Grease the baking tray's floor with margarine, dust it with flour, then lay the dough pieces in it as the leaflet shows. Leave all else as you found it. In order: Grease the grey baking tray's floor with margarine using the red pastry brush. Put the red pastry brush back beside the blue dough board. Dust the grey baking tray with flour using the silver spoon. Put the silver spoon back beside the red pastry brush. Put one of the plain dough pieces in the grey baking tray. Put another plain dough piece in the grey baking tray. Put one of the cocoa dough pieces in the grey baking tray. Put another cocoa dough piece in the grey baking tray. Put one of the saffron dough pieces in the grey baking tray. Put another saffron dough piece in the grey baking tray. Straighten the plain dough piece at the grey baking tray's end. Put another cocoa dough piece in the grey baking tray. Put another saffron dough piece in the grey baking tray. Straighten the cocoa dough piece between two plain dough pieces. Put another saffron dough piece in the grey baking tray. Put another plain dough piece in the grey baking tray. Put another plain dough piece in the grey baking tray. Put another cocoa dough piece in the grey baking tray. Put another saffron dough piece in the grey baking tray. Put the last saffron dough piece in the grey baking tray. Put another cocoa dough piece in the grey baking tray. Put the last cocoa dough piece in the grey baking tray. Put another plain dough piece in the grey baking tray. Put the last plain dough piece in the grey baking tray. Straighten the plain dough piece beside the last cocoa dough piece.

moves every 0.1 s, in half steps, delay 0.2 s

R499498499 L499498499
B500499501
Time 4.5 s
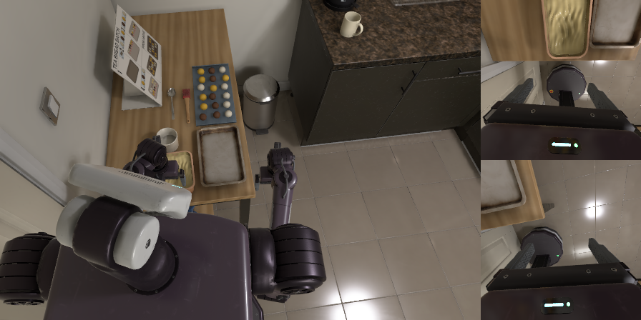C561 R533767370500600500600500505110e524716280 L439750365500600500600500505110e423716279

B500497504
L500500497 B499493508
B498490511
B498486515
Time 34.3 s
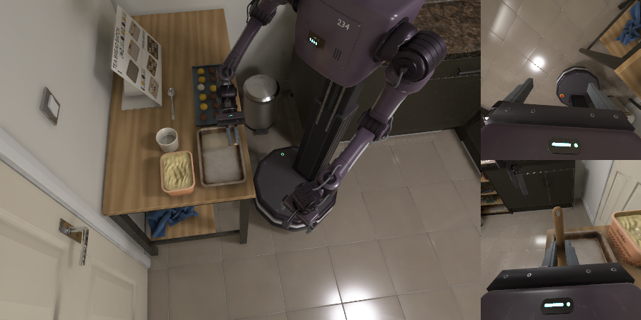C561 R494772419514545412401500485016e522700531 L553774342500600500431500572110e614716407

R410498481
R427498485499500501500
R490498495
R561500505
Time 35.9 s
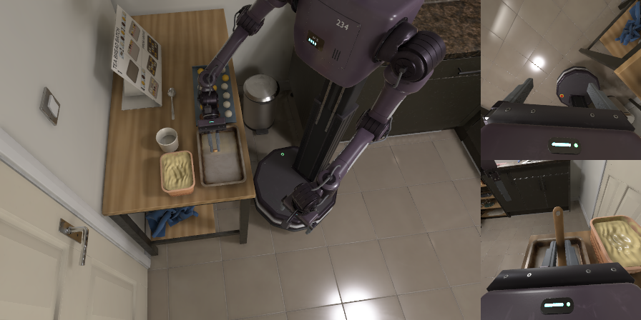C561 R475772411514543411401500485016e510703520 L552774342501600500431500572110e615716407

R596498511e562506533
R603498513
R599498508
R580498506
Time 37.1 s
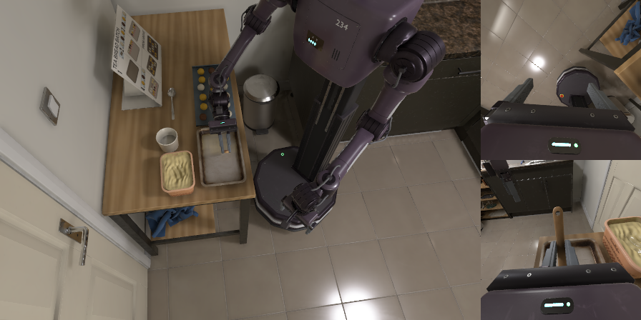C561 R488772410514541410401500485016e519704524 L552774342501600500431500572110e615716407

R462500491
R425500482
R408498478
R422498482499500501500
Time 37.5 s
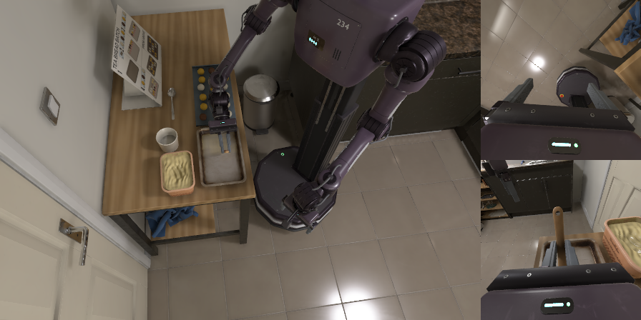C561 R486772410514541410401500485016e517704523 L553774342500600500431500572110e615716407

R488498495
R560498508
R597498512
R603498513
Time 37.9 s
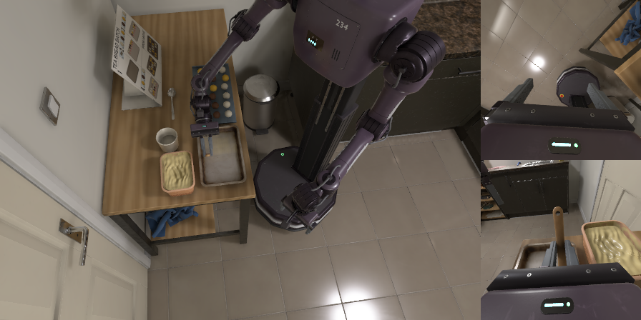C561 R472772406514541410401500484016e508704516 L552774342501600500431500572110e615716407

R597498510497500500500
R579498504
R513500496
R445500487
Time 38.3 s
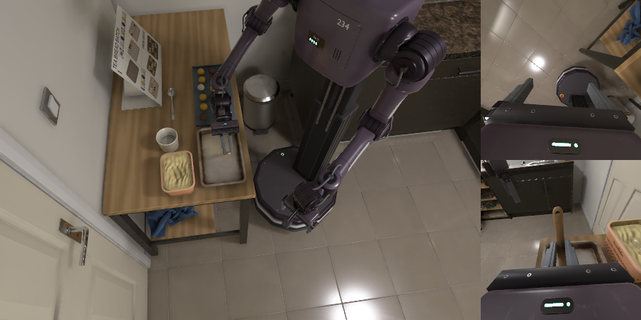C561 R493772409514540410401500485016e520705524 L553774343500600500431500572110e615716408

R410498481
R408500481
R412500482499500501500
R419498484
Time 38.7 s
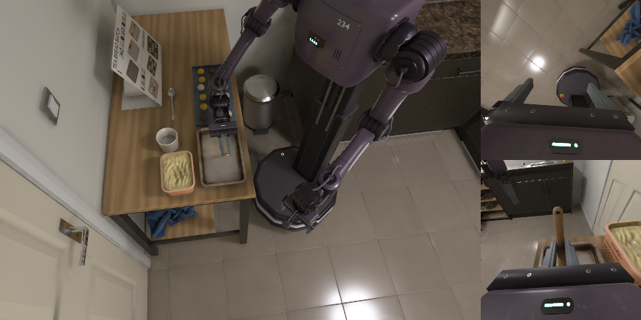C561 R486772406514540409401500484016e516705520 L553774342501600500431500572110e615716407

R451496490499500501504
R486498496
hold
hold
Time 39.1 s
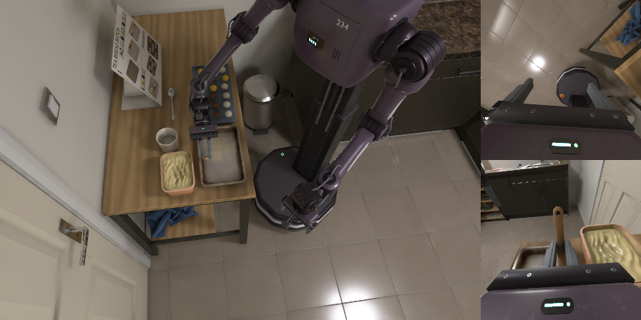C561 R469772403514539409401500484016e505705512 L553774342501600500431500572110e615716407

hold
hold
hold
R514476501
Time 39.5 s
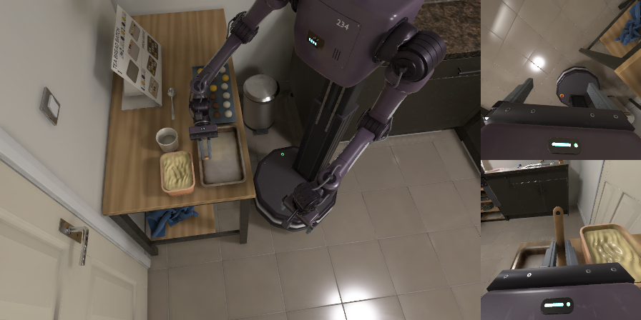C561 R469772403514539409401500484016e505705512 L553774342501600500431500572110e615716408

R521452497500502500500
R505432485501508499500
R478420469504516496500
R452432449509524495500
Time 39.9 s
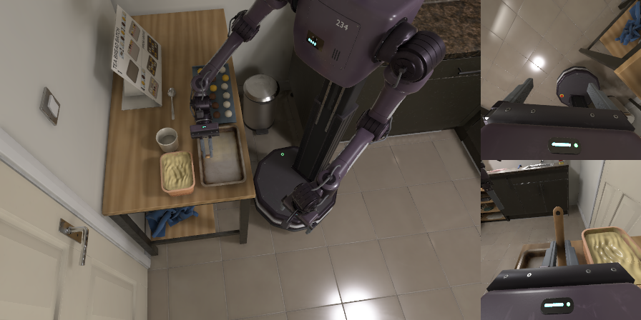C561 R471767402514540409401500485016e508705515 L552774342501600500431500572110e615716407

R433452434512532495500
R420462432513534496500
R416468439513534499500
R411478446513536502500
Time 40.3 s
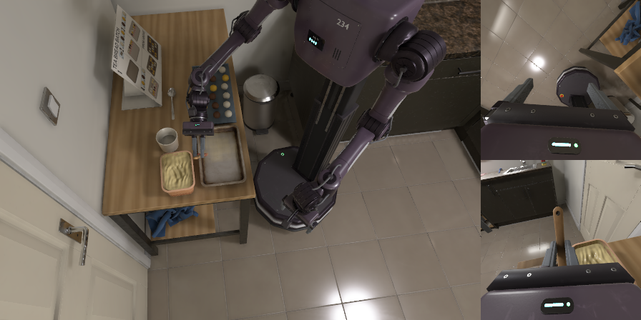C561 R461753392499545411400504503016e508706511 L553774342501600500431500572110e615716407

R408488448511536503500
R412508453508534503500
R420526462507530505500
R454522479504518504500
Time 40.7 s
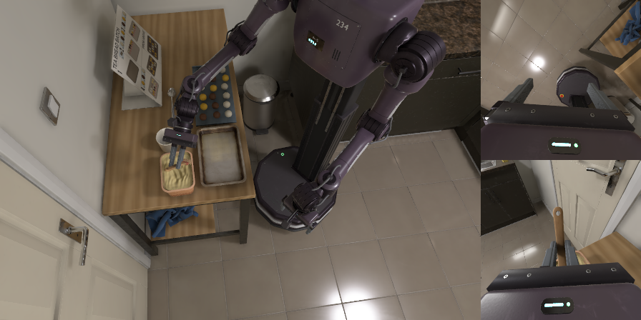C561 R441749379476553418404503530016e503708497 L553774342501600500431500572110e615716407

hold
R504500504
hold
R503500503500500500500
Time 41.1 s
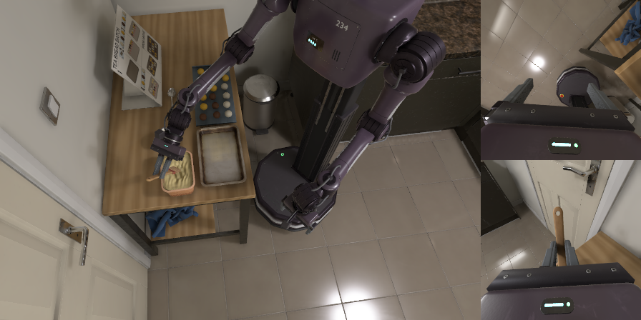C561 R429753373464555424410500543016e501708487 L553774342501600500431500572110e615716408

hold
hold
R501500499
hold
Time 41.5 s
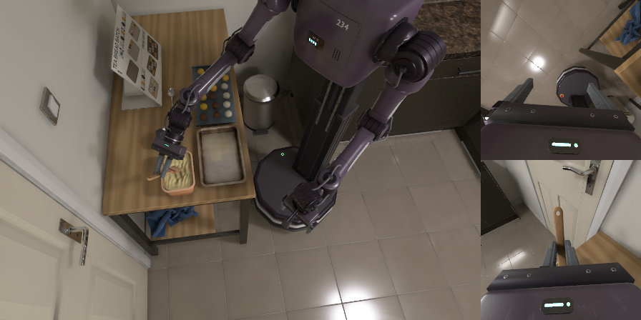C561 R430753374464555424410500543016e501708487 L553774342501600500431500572110e615716408

hold
hold
R503522503
R501544504
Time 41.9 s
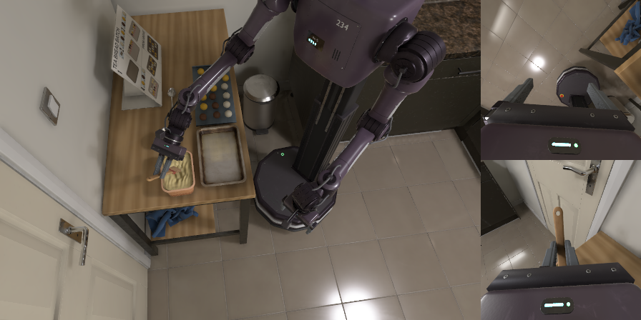C561 R430753373464554424410500543016e501708487 L553774342501600500431500572110e615716408

R501540501
R501524501
R504512502
hold
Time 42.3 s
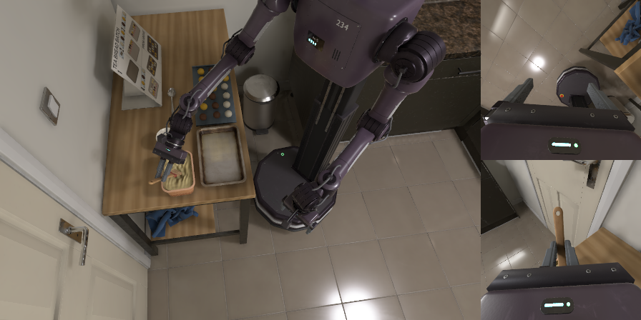C561 R429761374464554424410500543016e502708485 L553774342501600500431500572110e615716408

R504504504
hold
hold
R504500504
R504484504
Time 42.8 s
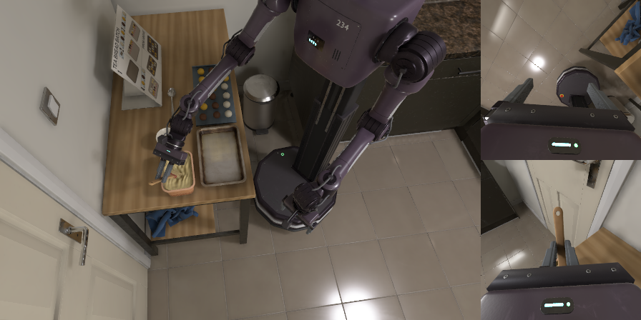C561 R429761373464554424410500543016e502708484 L553774342501600500431500572110e615716408

R507462507
R521444524500498503500
R541442546500496506500
R560462564500492508500
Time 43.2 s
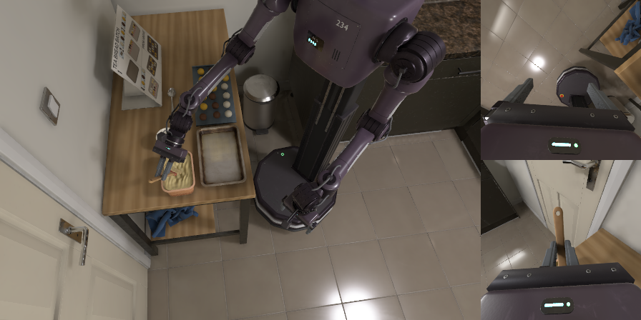C561 R430756374464554424410499543016e502708486 L553774342501600500431500572110e615716408

R570488572501488510500
R572504575500486508500
R572512575497484505500
R571518576494478503500
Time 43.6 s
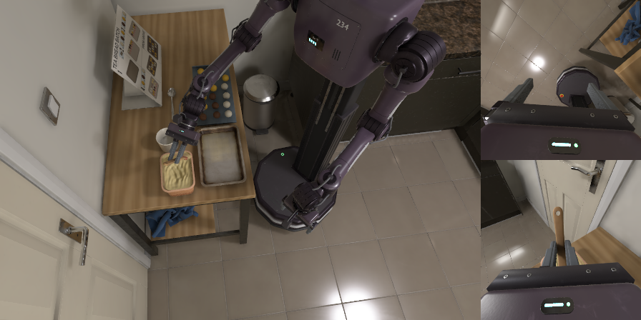C561 R444750389465553423407493537016e508709504 L553774343501600500431500572110e615716408

R572522578493474501500
R572524578492470497500
R571524576492466494500e505464557
R569522580492464494500
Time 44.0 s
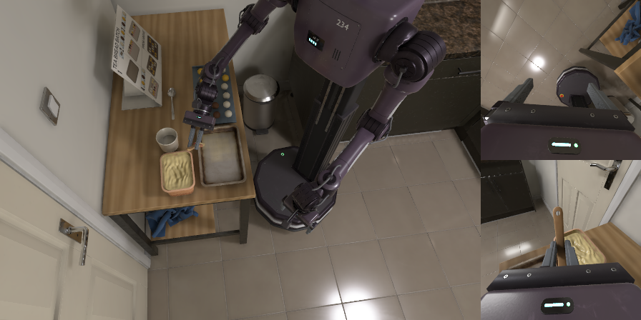C561 R459754406479549416402493521016e515703523 L553774342501600500431500572110e615716407

R569522580495466494500
R565530576495468494500
R556538565496472496500
R535526539499482496500
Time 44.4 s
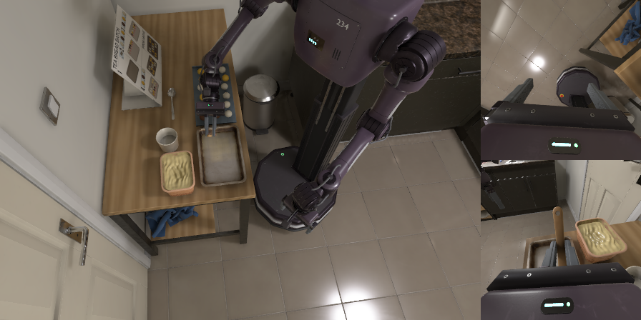C561 R474760423503545411400498495016e516694536 L553774342501600500431500572110e615716407

hold
hold
R501498499
hold
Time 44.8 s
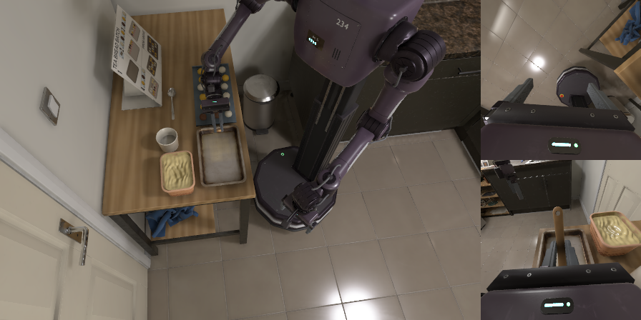C561 R480764430515544411401501484016e513691538 L553774342501600500431500572110e615716407

hold
R503496500
hold
hold
R504498502
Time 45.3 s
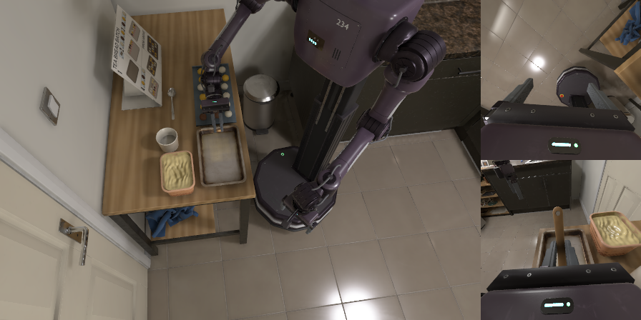C561 R480764430514544411401501484016e513691539 L553774342501600500431500572110e615716407

hold
R503498500
R501514501
R501540504
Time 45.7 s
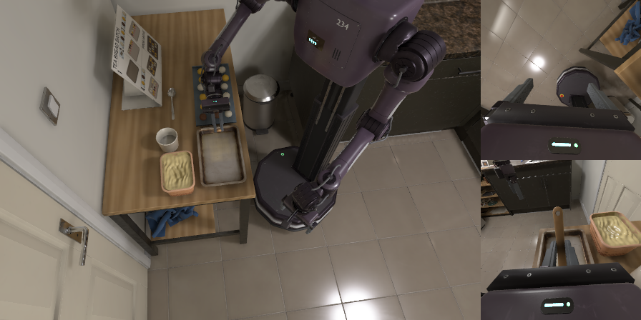C561 R480764430514544411401500484016e513691539 L553774342501600500431500572110e615716407

R491544502497502503500
R473532497494504503500
R493516498496504501500
R545504505
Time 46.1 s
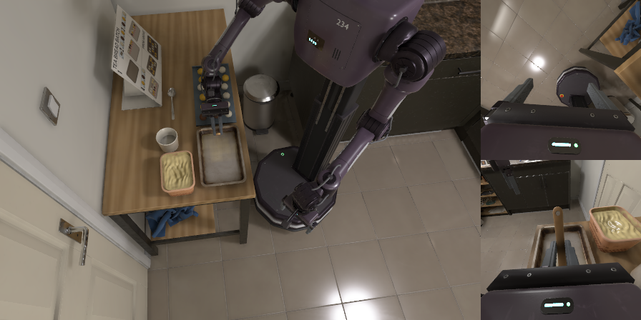C561 R478772430513542410401499485016e512693536 L553774342501600500431500572110e615716407

R587502513499500501500
R600500515
R558498507
R482498495
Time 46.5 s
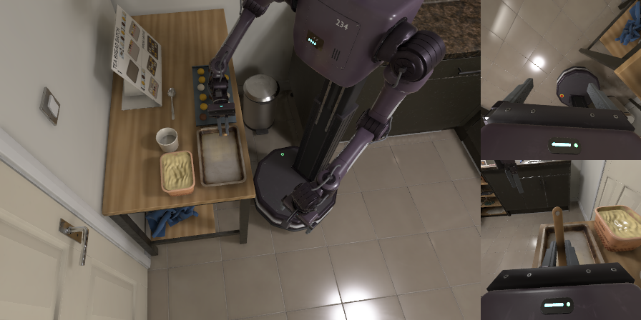C561 R488773432512541410401497486016e517694537 L553774342501600500431500572110e615716407

R424500485499500499500
R406500482499500499500
R451498490
R529498506
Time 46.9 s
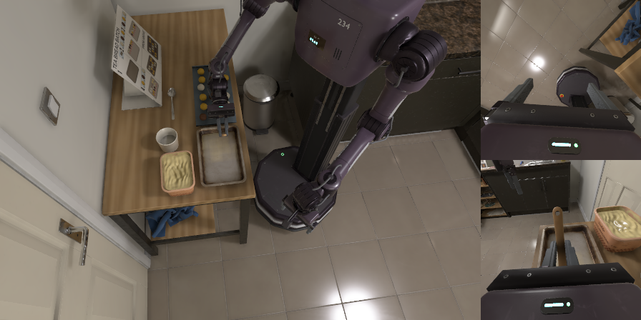C561 R482773430512540409401499487016e516695536 L553774342501600500431500572110e614716407

R587498513
R603498515
R556498506497500500500
R475498493
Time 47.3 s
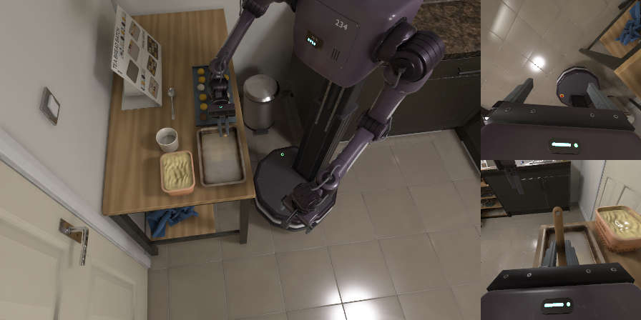C561 R488773431512540409401498486016e517694537 L553774342501600500431500572110e615716407

R420500483
R406500482
R451498490
R530498503499500501500
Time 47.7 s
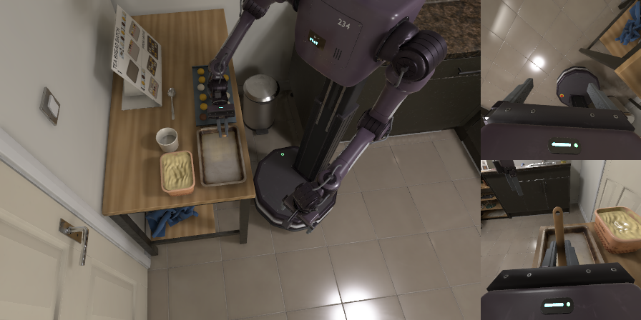C561 R482773429512539409401499486016e516695535 L553774342501600500431500572110e614716407

R586498512
R601498514
R556498503
R477498486
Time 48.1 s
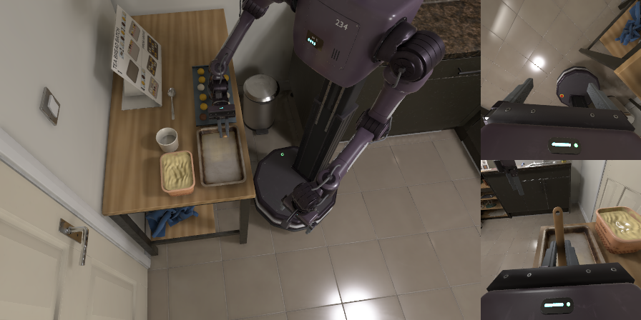C561 R489773430512539409401499486016e517695536 L553774342501600500431500572110e615716408

R423500475497500500500
R408500472
R451498482
R531498496
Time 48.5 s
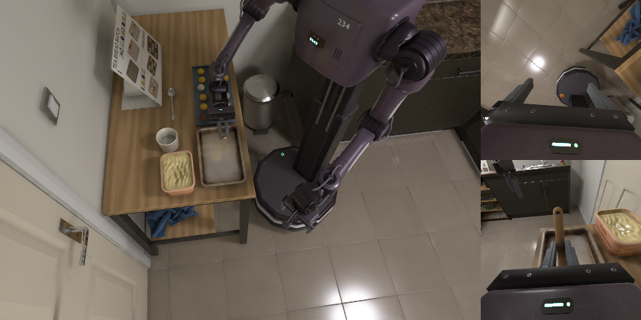C561 R483773426512538408401499487016e516696534 L553774342501600500431500572110e614716407

R588498505
R603496507
R557496497
R477500486
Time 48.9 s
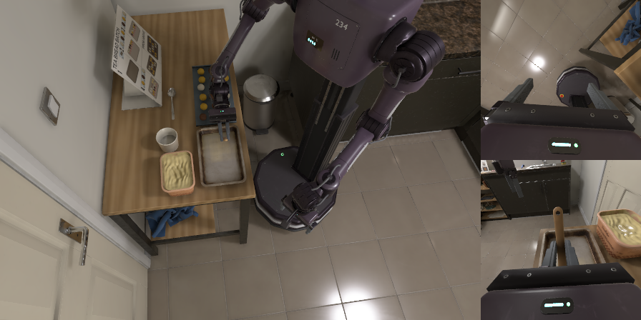C561 R489773425512538408401498487016e517697534 L553774342501600500431500572110e615716408

R422502479499498499500
R405500478
R451498487
R531498502
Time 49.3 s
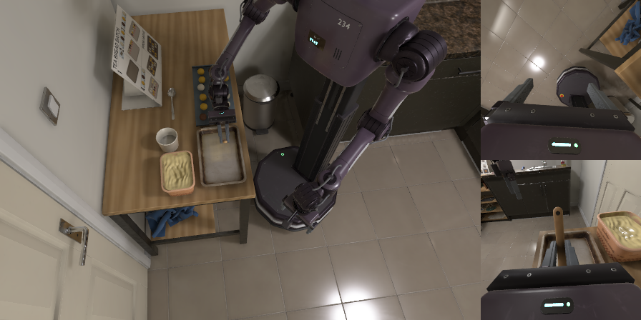C561 R483773422513537408401499486016e516698532 L553774342501600500431500572110e614716407

R587498508
R603496510
R555496499497500500500
R476500482497500500500
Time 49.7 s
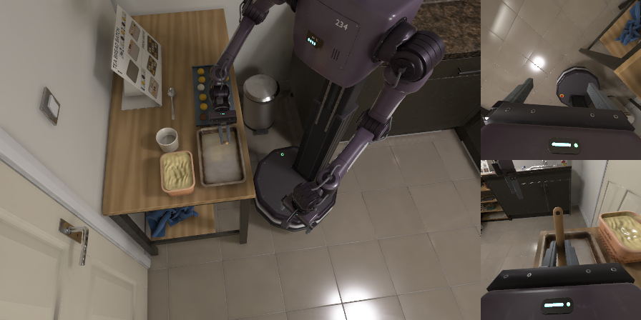C561 R490773422512537408401499486016e517698532 L553774342501600500431500572110e615716408

R422500470
R408500470
R454498479
R532498490
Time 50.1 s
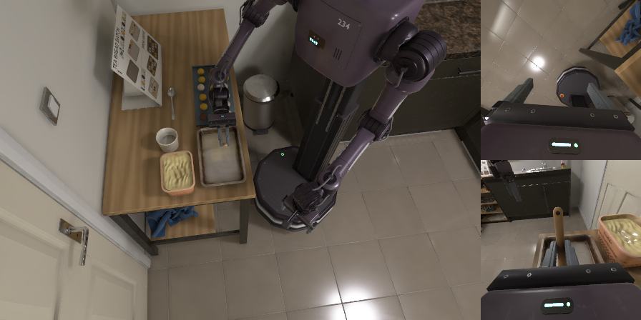C561 R484773418513536408401499486016e516700529 L553774342501600500431500572110e614716407

R588498499499502501500
R605496503
R578498500
R533500498
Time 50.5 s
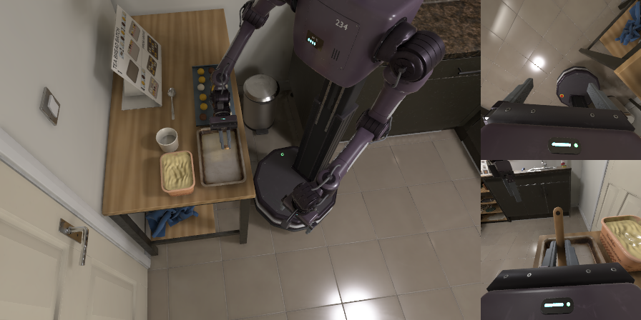C561 R491773416512536408401498486016e517701528 L553774342501600500431500572110e615716408

R506500497499498499500
hold
hold
R468498488
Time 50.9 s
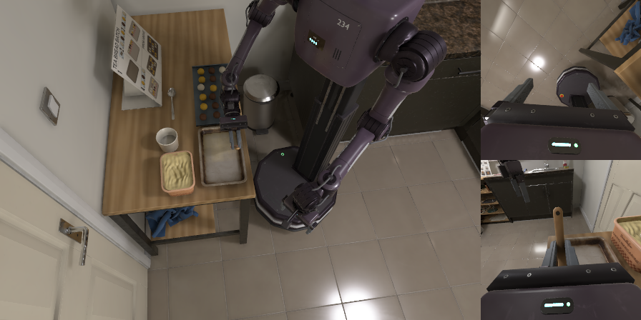C561 R498773415513535407401499486016e522701530 L553774342501600500431500572110e615716407

R433498474499500499500
R414498467
R411498467
R412498468
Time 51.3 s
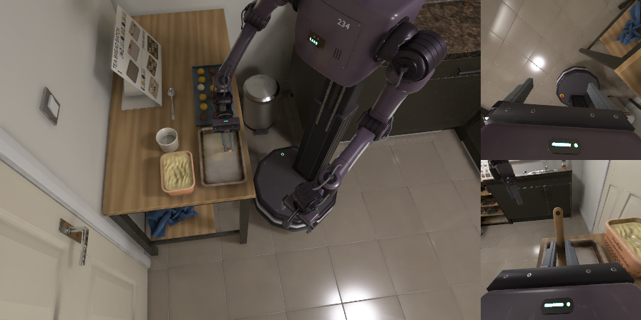C561 R488773412513534407401500486016e517702526 L553774343500600500431500572110e615716407

R429498472
R494498487
R562498501
R596498508499502501500
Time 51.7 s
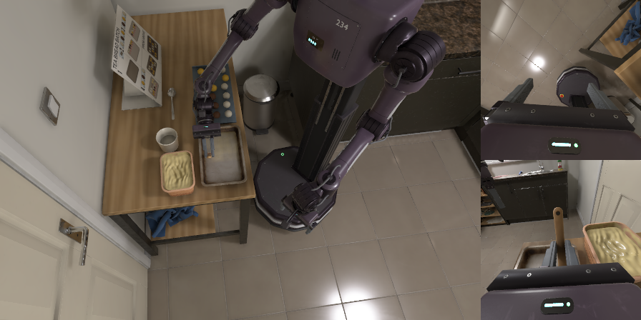C561 R471773405513534407401500486016e506704515 L552774342501600500431500572110e615716407

R599496508
R592498506e554506524
R575500503
R513500494499500499500
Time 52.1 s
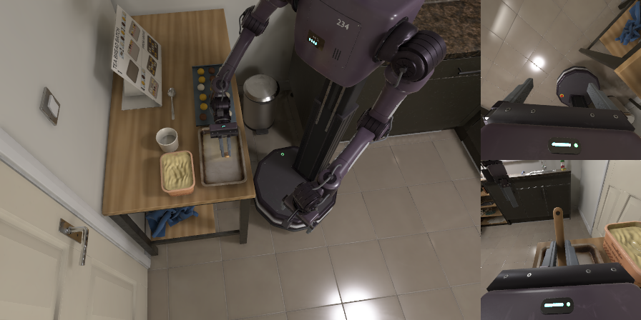C561 R491773407512534407401499487016e516704522 L553774343500600500431500572110e615716408

R448498484
R415498480497498500500
R409498482
R410498484
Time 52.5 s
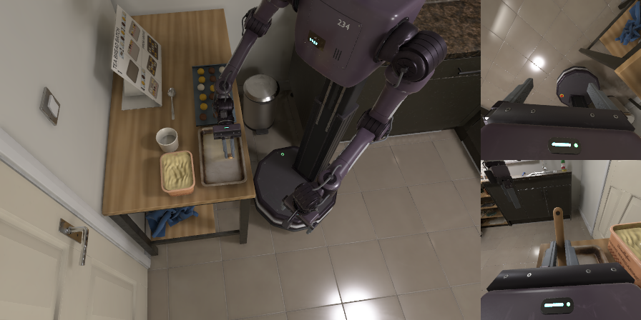C561 R489773404513533407401500487016e518706521 L553774342501600500431500572110e615716407

R426498486
R492498494
R561498502
R595498507
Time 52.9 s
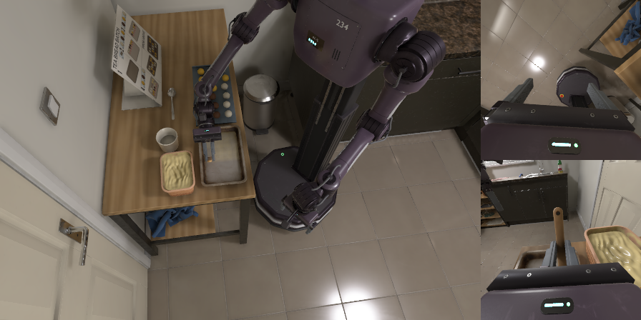C561 R472773401513533406401500486016e506705512 L553774342501600500431500572110e615716407

R599498508
R593498508497500500500
R576498504
R512500495
